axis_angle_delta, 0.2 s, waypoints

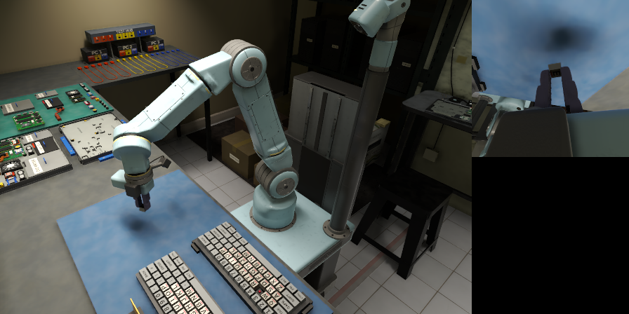R 472 -90 932, 0 0 -100, 53 -85 0, 15. Camera 672 555 1508, -52 -65 -56, -78 62 1

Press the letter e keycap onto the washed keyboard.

position: -1.4 5.2 0.0; rotation: 0.04 0.05 1.00 8.0; gripper: 1.2
